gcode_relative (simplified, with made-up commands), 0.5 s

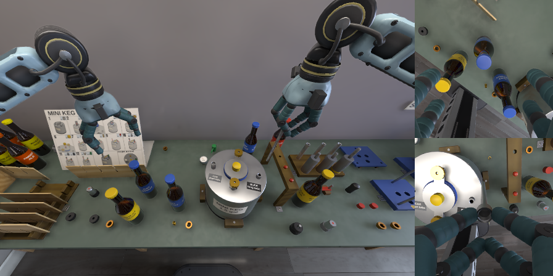R 426 -212 1115, 0 0 -100, -8 -100 0, 11, tips 18 -13 131, 19 15 131, -19 7 130, -19 -5 130. L 433 259 1072, 0 0 -100, 66 -75 0, 86, tips 19 51 131, 19 -51 131, -19 -51 131, -19 51 131. Base. Head 0 45. Camera 135 0 1368, 70 0 -71, 0 -100 0

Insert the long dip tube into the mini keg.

T1 G91 G1 X-19.7 Y15.6 Z-5.2 A0.3 B-0.1 C29.3 S0.0
